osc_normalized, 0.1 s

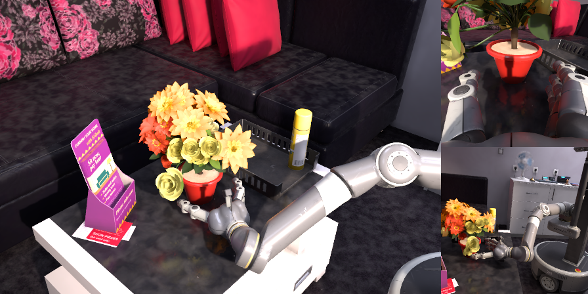R 275 815 520, 93 33 -17, 34 -94 0, 148, tips 0 -86 178, 30 86 179, 0 86 179, -30 86 179. Camera -694 863 1325, 84 -6 -54, -5 -100 3

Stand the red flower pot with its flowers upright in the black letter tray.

[0.102, 0.042, -0.004, 0.000, 0.000, 0.000, -0.94, 0.000, -0.056, -0.025, 0.000, 0.022, -0.015, 0.000, 0.022, -0.016, 0.000, 0.022, -0.015]
